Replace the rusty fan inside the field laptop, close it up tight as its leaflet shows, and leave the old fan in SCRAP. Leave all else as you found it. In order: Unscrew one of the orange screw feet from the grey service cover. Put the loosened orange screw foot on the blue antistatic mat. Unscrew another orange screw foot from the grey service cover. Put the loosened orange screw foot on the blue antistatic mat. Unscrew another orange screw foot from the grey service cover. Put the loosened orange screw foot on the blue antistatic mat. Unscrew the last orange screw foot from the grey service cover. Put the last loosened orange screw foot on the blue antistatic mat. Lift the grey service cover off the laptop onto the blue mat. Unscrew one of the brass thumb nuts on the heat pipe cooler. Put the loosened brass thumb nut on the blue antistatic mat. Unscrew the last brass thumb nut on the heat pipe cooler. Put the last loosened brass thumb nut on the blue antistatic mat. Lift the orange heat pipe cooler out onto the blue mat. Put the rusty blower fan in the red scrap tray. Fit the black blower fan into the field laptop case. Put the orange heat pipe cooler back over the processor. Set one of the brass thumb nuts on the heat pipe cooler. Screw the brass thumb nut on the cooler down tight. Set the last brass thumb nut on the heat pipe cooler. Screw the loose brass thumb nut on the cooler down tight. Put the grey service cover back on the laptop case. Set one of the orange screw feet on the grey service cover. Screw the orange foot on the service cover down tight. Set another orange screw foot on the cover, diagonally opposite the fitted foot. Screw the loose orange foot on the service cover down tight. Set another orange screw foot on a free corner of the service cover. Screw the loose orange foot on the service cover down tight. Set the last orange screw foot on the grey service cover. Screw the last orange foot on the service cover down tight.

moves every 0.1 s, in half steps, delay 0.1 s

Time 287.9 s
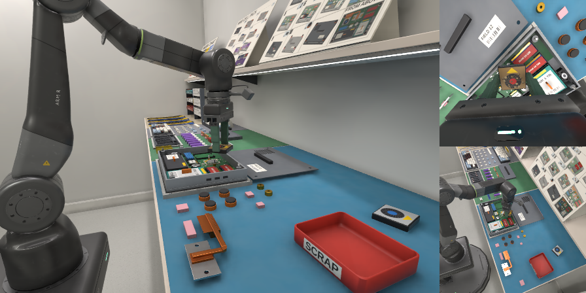C514 R502546416500600500452501412057e421453386

R559506387500566500500
R557506387500568500500
R559506387498568499500
R559506387498568499500
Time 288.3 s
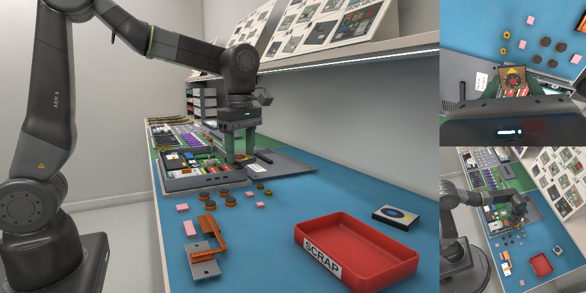C514 R515548392500600501416501446057e429454381

R559506387498568499500
R557506387500568500500
R557506389500568500500
R559506389498568499500
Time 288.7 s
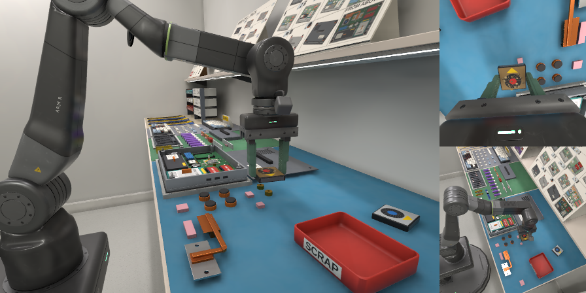C514 R527549368500600501400500494057e441458375

R558504391498566499500
R555504394500566500500
R550504401500568500500
R544504414498568499500
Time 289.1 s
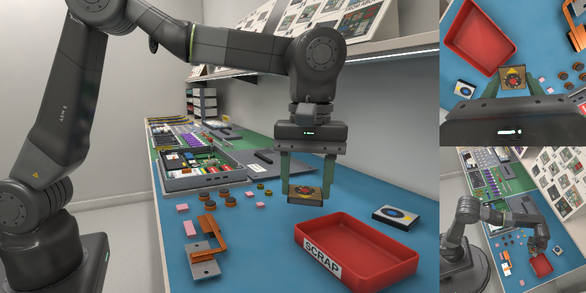C514 R539550346500600501410499543057e453465367

R537504426498566499500
R530506439498566499500
R526508450500568500500
R518508466500560500500
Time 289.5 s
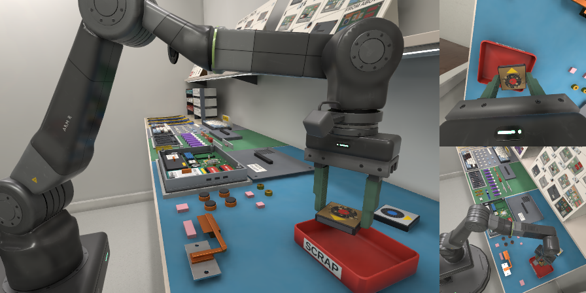C514 R547552332500600500441500581057e462471360

R509510482500546500500
R502508494498528499500
R498504499499512497500
R497500501
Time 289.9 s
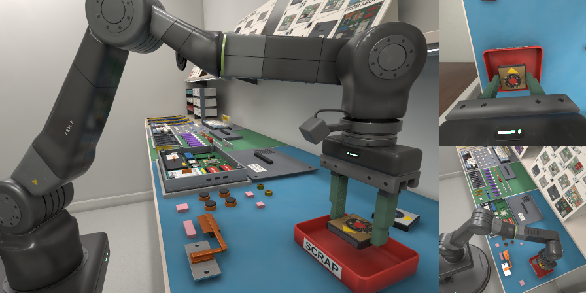C514 R548554329500600500462500592057e463473359

R497498501500500500500
hold
hold
R497506501
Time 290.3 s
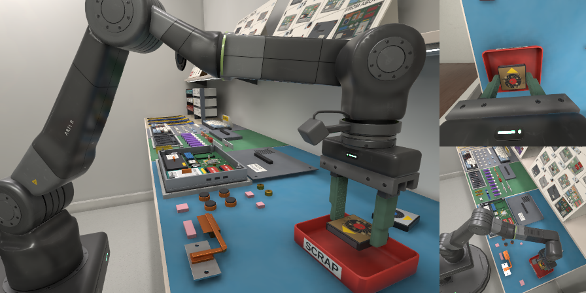C514 R548554329500600500462500592057e463473359

R497516501
R497524501
R497524501
R497522501
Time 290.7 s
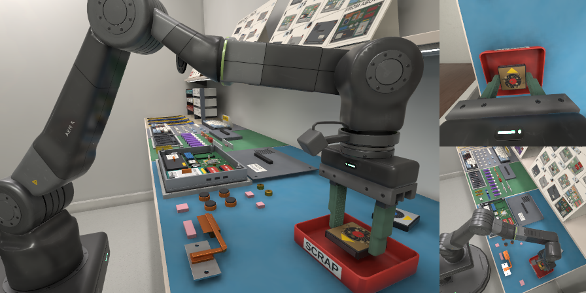C514 R548559329500600500462500592057e465474359

R497518501
R497512501
R499508502
hold
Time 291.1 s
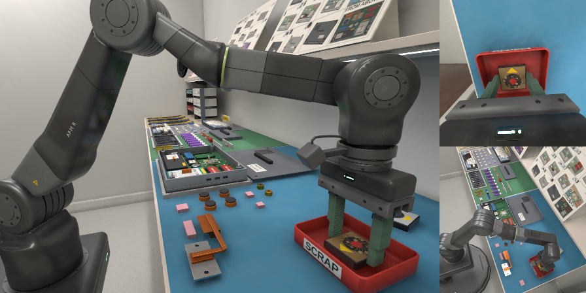C514 R548562329500600500462500592057e465475359

hold
hold
R497500501500500500511
hold
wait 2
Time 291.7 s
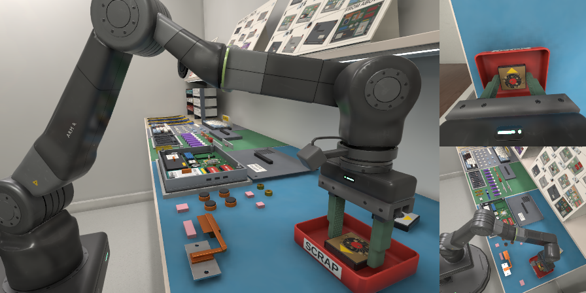C514 R548563329500600500462500592068e466475359

hold
hold
R497488501
R497472501
R500462500495486496500
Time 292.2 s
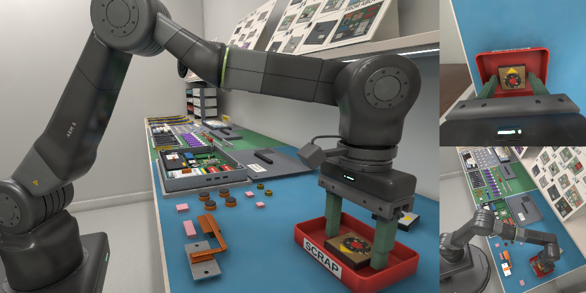C514 R548560329500600500462500592068e465474359

R504460501488462492500
R509464503480440491500
R516470508472422490500
R523476513465412492500
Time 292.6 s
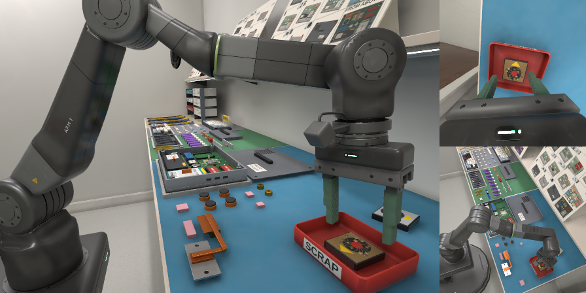C514 R551553330508599488429514569068e460470363

R529482515461410497500
R531486515457412502500
R530492517454414505500
R529492519452416508500
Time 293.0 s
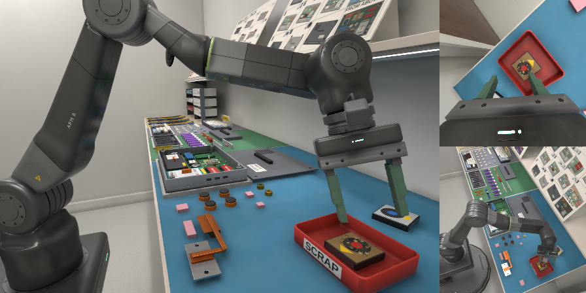C514 R557550333523592468403525505068e458468369

R530494517450420514500
R529494519450428516500
R531496522454438515500
R535498527468458512500
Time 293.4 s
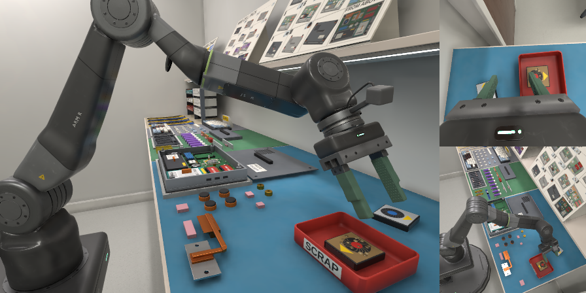C514 R564549337534581452415506448068e459469373

R546500538485482505500
R554500545
R556502550
R550506545
